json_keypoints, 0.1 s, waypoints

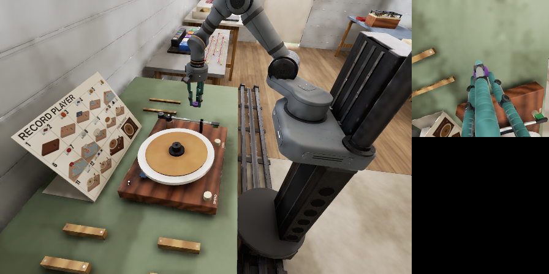R 500 -234 73, 0 0 -100, -93 -36 0, 35. Base. Camera 369 689 651, 5 -75 -66, -99 -12 6
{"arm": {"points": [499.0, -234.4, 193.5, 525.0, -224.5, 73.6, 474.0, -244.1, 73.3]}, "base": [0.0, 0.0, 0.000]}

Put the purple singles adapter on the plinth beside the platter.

{"arm": {"points": [522.7, -171.4, 223.5, 543.8, -163.5, 103.4, 500.3, -178.8, 103.6]}, "base": [0.4, 0.3, 0.000]}
